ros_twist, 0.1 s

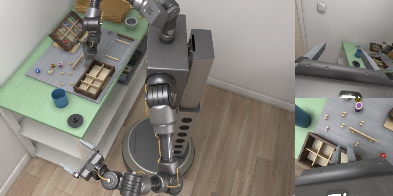R 501 -183 105, 38 12 -92, 31 -95 0, 18. L 419 472 285, 85 -52 -7, -52 -85 7, 110. Base. Camera 145 936 1401, -2 -56 -83, -100 -3 4

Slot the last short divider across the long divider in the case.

right_twist: {linear: {x: 0.042, y: -0.059, z: -0.001}, angular: {x: 0.00, y: 0.01, z: 0.67}}
right_gripper: {position: 0.018}
left_twist: {linear: {x: 0.000, y: 0.000, z: 0.000}, angular: {x: 0.00, y: 0.00, z: 0.00}}
left_gripper: {position: 0.110}
cmd_vel: {linear: {x: 0.000, y: 0.000}, angular: {z: 0.00}}
